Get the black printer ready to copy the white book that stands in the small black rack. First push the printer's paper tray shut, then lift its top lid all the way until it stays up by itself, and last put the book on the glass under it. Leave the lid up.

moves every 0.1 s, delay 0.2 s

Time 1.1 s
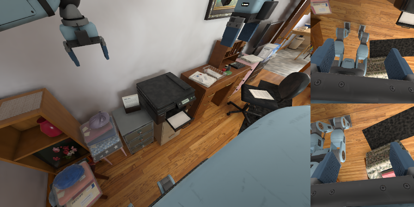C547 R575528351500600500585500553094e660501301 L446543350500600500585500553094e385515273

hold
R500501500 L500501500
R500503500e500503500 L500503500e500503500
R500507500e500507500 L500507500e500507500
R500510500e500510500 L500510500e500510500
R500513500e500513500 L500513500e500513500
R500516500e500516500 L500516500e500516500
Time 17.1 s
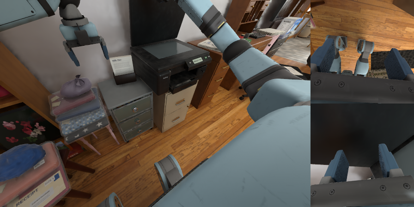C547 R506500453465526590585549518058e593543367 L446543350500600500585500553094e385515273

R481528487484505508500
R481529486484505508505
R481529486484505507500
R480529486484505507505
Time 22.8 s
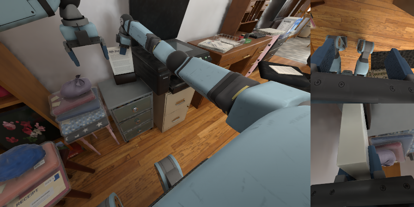C547 R449566438462592507532520408024e531551362 L446543350500600500585500553094e385515272

hold
R500500500
hold
hold
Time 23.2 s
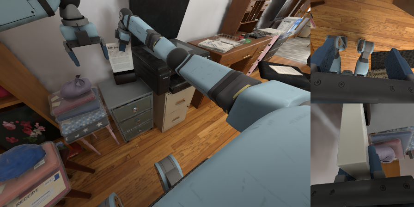C547 R449563437462592507532520408024e531548362 L446543350500600500585500553094e385515272

R500498500
hold
R500498499
hold
R500499500
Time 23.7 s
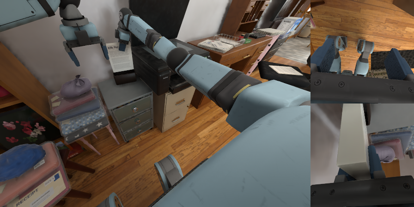C547 R449562437462592507532520408024e531548362 L446543350500600500585500553094e385515273

hold
R501487496504499503500
R503467490509498506500
R508453486513498508500e526512508
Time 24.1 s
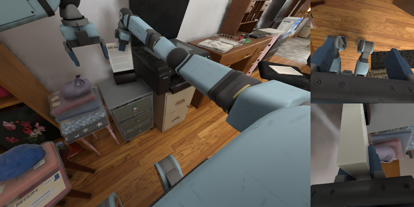C547 R449562437461592507532521408024e531548362 L446543350500600500585500553094e385515272

R511449485514497509500e527511506
R517453488514497509500e529509506
R525456492513497509500
R534463497512498508500
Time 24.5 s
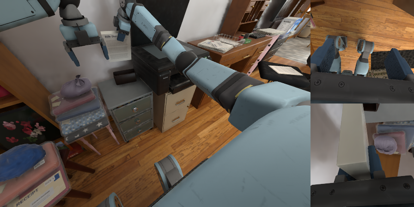C547 R453543431450584523532542415024e542553365 L446543350500600500585500553094e385515273

R541471501510498507500
R546480505508498505500
R549489509506499504500e539509501
R550496512505499503500e537511499
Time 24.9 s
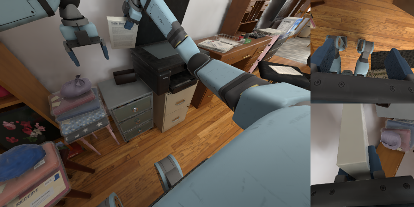C547 R468528430441573535529559425024e557556368 L446543350500600500585500553094e385515273

R550501514504499502500e536511497
R550503515504499502500
R549504515504500502500
R548505516505500502500
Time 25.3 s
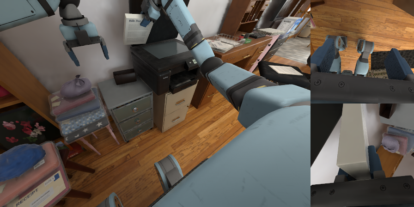C547 R490527435438568538528565430024e574560367 L446543350500600500585500553094e385515272

R548507517506499502500
R547509519508498503500e531512490
R546511521509498503500e528513489
R543514523511498503500e528513488
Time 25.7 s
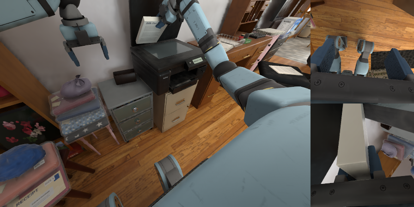C547 R512530442435563543527572436024e590563364 L446543350500600500585500553094e385515273

R542515525513498504500e526514487
R537518525514498505500e521516487
R531520523513498504500e514515489
R522522520509499503500
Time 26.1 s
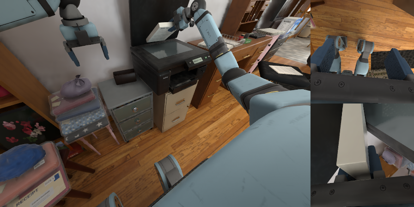C547 R531536453430551550525583450024e602569359 L446543350500600500585500553094e385515273

R512522516506499502500
R503521512
R499518508
R497512505501500501500
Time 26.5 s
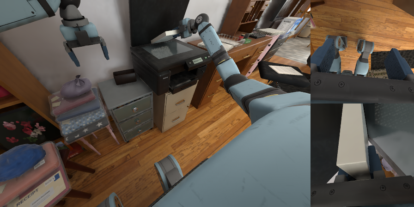C547 R539547461427542555523590462024e606575355 L446543350500600500585500553094e385515273

R498505502
hold
hold
R500500500500500500540
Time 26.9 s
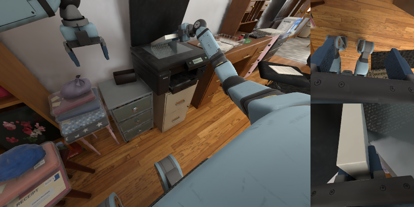C547 R538551463427541555522590463024e604578354 L446543350500600500585500553094e385515273

R500500500500500500540
R500500500499500500540
R500500499499500500540
R500500499500500500540
R500499500500500500530
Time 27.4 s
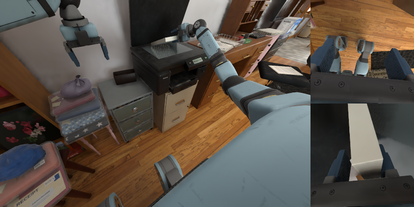C547 R538551463427541555522590462060e604578355 L446543350500600500585500553094e385515273

hold
hold
R500501500499500499500
R500507500494500496500
